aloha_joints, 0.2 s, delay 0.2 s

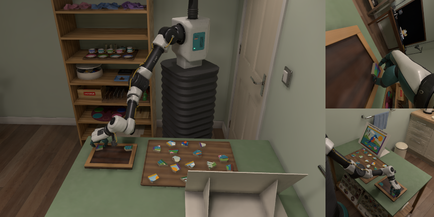R joints 6 43 45 2 -81 84, 173 -710 35, -41 5 -91, -31 -95 9, 26, tips 15 18 124, 15 75 125, 6 44 74, -10 40 66, -21 39 59. Torso joints 446. Base. Camera 1360 -899 898, -79 39 -48, 45 89 -1
[0.110, 0.750, 0.793, 0.027, -1.421, 1.465, 0.27, 0.015, 0.018, 0.124, 0.015, 0.075, 0.125, 0.006, 0.044, 0.074, -0.010, 0.040, 0.066, -0.021, 0.039, 0.059, 0.446, 0.000, 0.000, 0.000]

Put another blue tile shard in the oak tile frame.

[0.055, 0.785, 0.891, 0.078, -1.479, 1.474, 0.28, 0.015, 0.018, 0.124, 0.015, 0.074, 0.125, 0.006, 0.044, 0.074, -0.010, 0.040, 0.066, -0.021, 0.039, 0.059, 0.446, 0.000, 0.000, 0.000]
